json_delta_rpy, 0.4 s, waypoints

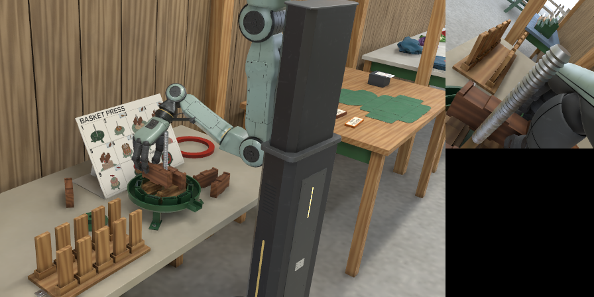R 324 220 156, -3 13 -99, -10 99 13, 20, tips 20 34 149, 30 74 150, 8 74 149, -14 51 67. Base. Camera -870 1188 930, 61 -68 -41, -72 -69 8

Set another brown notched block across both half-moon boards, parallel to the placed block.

{"arm": {"position": {"x": -2.8, "y": 0.0, "z": -3.1}, "rotation": {"roll": 0.0, "pitch": 0.5, "yaw": 1.4}, "grip": 0.05, "thumb": {"thumb_x": 2.9, "thumb_y": 27.9, "thumb_z": -9.2}, "index": {"index_x": -2.1, "index_y": -13.3, "index_z": -4.7}, "middle": {"middle_x": -0.3, "middle_y": -11.9, "middle_z": -4.4}, "ring": {"ring_x": 0.0, "ring_y": 0.0, "ring_z": -0.1}}}
